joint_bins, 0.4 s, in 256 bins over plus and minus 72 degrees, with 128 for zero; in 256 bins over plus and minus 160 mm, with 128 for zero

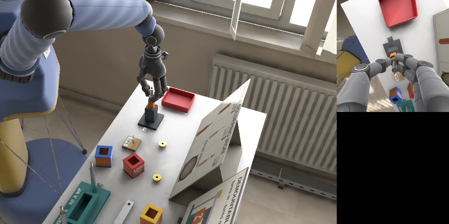R joints -21 140 32 132 -57 32 -145, 556 -300 141, -1 0 -100, 64 -77 0, 7, tips 0 -15 176, 15 14 178, -15 15 178. Torso joints 492. Camera 409 -1487 1182, 13 71 -69, 99 -13 5

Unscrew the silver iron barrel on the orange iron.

129 129 126 128 129 128 104 0 128 128 128 128 128 128 128 128 128 128
